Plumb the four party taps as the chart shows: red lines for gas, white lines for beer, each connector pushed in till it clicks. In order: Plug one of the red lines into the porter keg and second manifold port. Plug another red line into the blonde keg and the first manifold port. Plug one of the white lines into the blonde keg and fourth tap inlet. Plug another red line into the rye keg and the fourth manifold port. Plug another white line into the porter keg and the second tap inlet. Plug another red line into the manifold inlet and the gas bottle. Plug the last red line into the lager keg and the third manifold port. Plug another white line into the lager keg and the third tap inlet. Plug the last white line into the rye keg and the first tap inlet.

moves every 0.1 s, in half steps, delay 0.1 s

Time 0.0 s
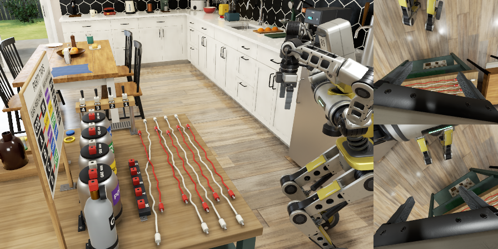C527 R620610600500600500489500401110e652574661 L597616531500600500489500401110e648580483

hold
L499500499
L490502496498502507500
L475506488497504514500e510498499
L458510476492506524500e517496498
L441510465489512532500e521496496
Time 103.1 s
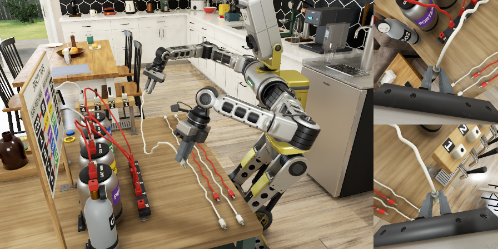C527 R445638629456589490414461533016e528596676 L493629451460591488558536573016e582602443

R472446474473524515500 L430444517516478526500
R461450476473524515500 L426446515516478526500e466468510
R454452475471522513500 L423454515515478527500
R451454478473524515500e488488481 L420460515515476527500
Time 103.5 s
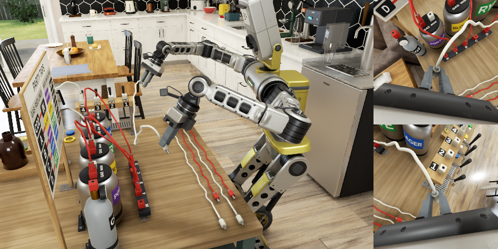C527 R440626624445581482426462555016e527594676 L479617455445583491538534586016e575597444

R448456478473524515500 L416474516515476527500
R448454478473524515500 L413482516515478527500
R450460479473524515500 L412490518515478527500
R450468482473524515500 L410496516516478526500
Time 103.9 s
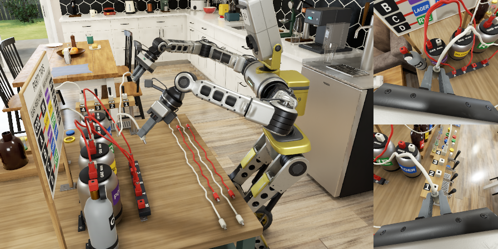C527 R429616619433571477441469574016e524592671 L461610459432572489516530594016e565592448

R447484485473524515500 L412502512516478526500
R445498486473522515500 L415508506515478527500e451496524
R444514487473522515500 L419518497515476527500
R444524490474524514500 L422528488515478527500
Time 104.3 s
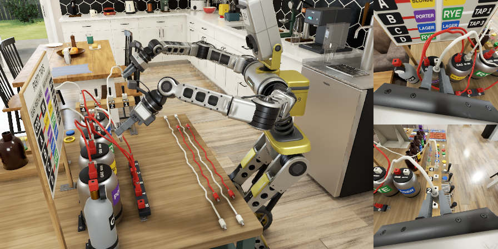C527 R417612615422558476458480588016e520594666 L442610461422560485496519598016e554591453

R446530490474524514500 L430538481514478526500
R451528492476520512500 L435540479514480523500
R459526495481516509500 L450536482509484519500
R468524495487512507500 L462532486507490513500
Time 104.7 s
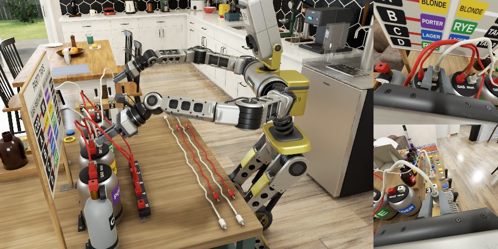C527 R406618613414546480475495597016e516600660 L427617458415547478477505597016e545595458

R480518494493506504500 L478524491504494507500
R492512497497502503500 L487514495501496504500
R496506498 L494506500
R497504500 L497504500
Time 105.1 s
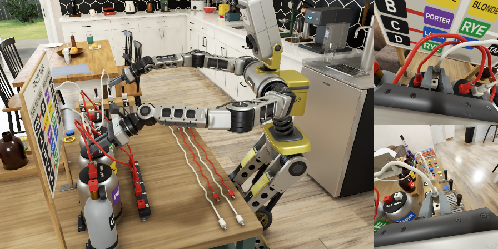C527 R401622612411542482480500598016e514603656 L421622457413542474472500596016e540599461

hold
hold
hold
hold
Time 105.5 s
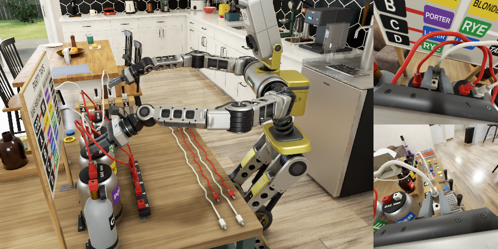C527 R400623612411542482480500598016e514603655 L420623457413542474472500596016e540599461

hold
L501500499
hold
L501500499
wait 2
R500504497 L500502503
R502508496 L498506504
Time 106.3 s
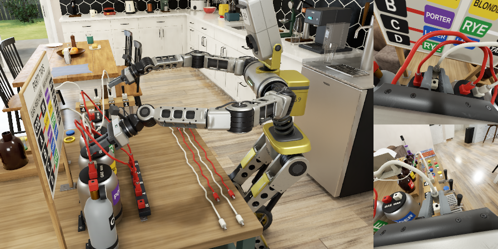C527 R400623612411542482480500598016e514603655 L421623456413542474472500596016e540599461

R500512492 L500512506
R499514493499500501500 L500516506
R499518493 L500518506
R500520494 L500520506
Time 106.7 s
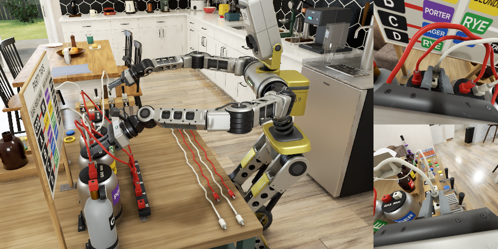C527 R400625611411542482480500598016e513605655 L421625457413542474472500596016e540600461

R500520494 L498520504
R500520497 L500522500
R500522500 L500522500501500499500
R500530500502500496500 L500528500
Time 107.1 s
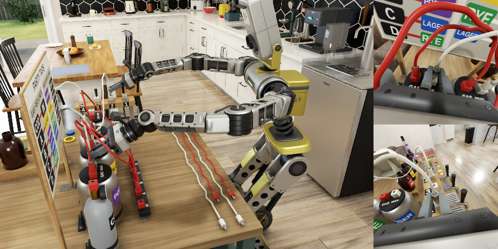C527 R400628610411541482480500598016e513607655 L420629458413542474472500596016e539602461

R499536499 L499536499e493502504
R499536499502502493500 L499536499502500493500e496504504
R499542499 L499540499e496504504
R499546499 L499544499e497506503
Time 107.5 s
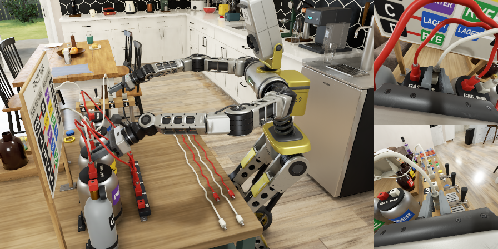C527 R400630610410540482480500598016e513608654 L420631458412541475472500596016e539602462

R499546499502500490500 L499546499
R499538499
hold
hold
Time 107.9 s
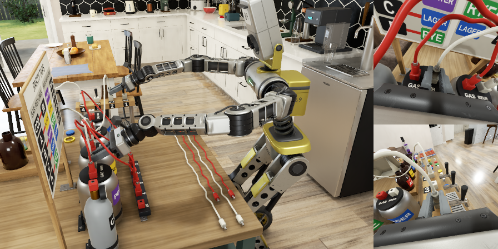C527 R400631610410540482481500598016e513609654 L420632458412541475472500596016e539603462

R499534499500500492500 L499532499
R499526499502500493500e499496501 L499526499502500493500
R500518500502500496500 L500518500502500496500
R500508500500500497500 L500508500501500499500
R500504500499502499500 L500504500
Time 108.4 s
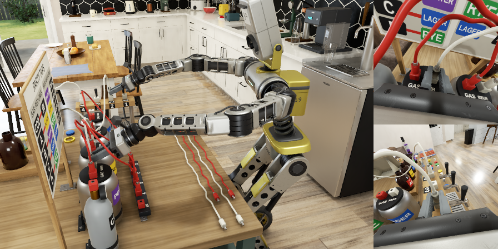C527 R400631610410540482481500598016e513608654 L420632458412541475472500596016e539602461

R500500500500502500514 L500500500500500500514
R500500500500500500500
hold
hold
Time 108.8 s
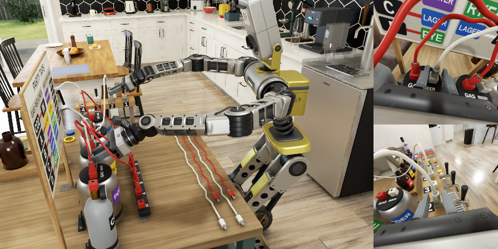C527 R400631610410540482481500598030e513608655 L420632458412541475472500596030e540603461

hold
hold
R510496502 L508496503
R520490503 L518490505
R532482508 L532482508
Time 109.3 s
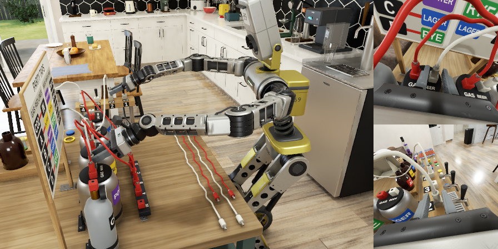C527 R402631611410540482481500598030e513608656 L422631459412541475472500596030e540602461

R542478510501498499495 L542478512500502497495
R551474510507494496500 L551474515496506493500
R555470511512490492500 L556468518495508489500
R556470510517486489500e529458539 L562468518491514481500
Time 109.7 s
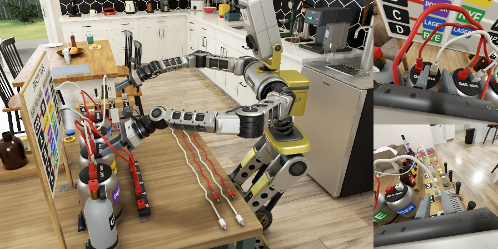C527 R411626612411542481478497598025e518605664 L431626461413543476475502597030e547600455

R556470510522482485500e528454532 L565468521488518476500
R556474513526478484500 L567474521486520474500
R556478513527478482500 L569480523485522473500e539476485
R560486514527478482500 L572490523485522473500
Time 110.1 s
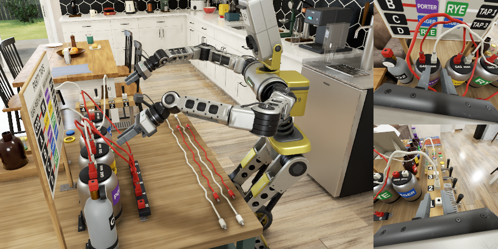C527 R423620615419554478464484592025e523597671 L445619466418555483489514598025e557596451

R560490514527478482500 L574496523485522470500
R560502514527476482500 L577500523485522470500
R558512511526476481500 L577500523485522470500
R552526508524478482500 L577500523487522471500
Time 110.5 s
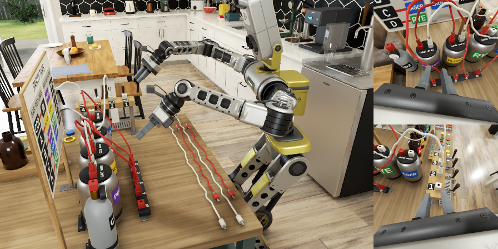C527 R437619618431569478447472580025e528593676 L462618470429569488509526596025e564594448

R548538504526478484500 L577502523487522471500
R547548503529478484500 L574510520484522471500
R544552502527478482500 L570518519484522471500
R542554501527478482500 L565532513485522470500
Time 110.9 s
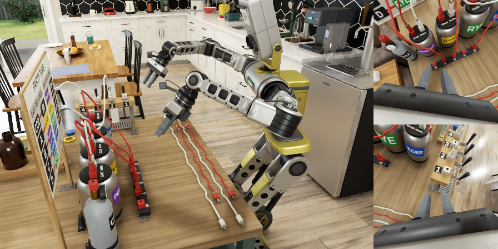C527 R447627619443581482431466564025e530592678 L478619475442581490530533590025e569594446

R542556498527478482500 L559546510485522470500
R544556500527478482500 L554558507485522470500e510504496
R542554501526478484500 L551564504487522471500e509504497
R542554501526478484500 L548566504485522473500
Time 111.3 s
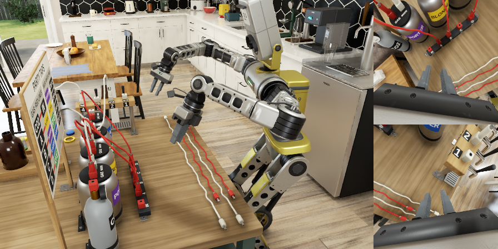C527 R456639619457590491417465544025e529593677 L490630477459590488551533579025e572595445

R542552501527478482500 L548566504485522473500
R544552502527478482500 L549566503485520473500
R544552502526478484500e488498484 L549566503485520470500
R544552502527478482500 L549564503485522470500
